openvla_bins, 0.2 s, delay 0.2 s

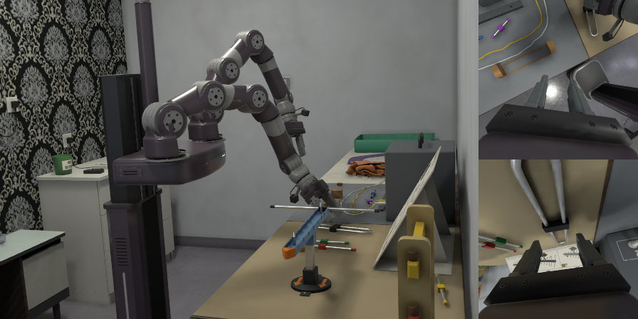R 309 180 1837, 61 75 -25, 54 -16 83, 68. L 222 -24 2149, 21 95 -25, -84 5 -54, 40. Base. Camera 535, -6 -99 -16

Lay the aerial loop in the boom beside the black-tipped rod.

130 136 128 128 128 128 185 128 128 128 128 128 128 108 128 128 128
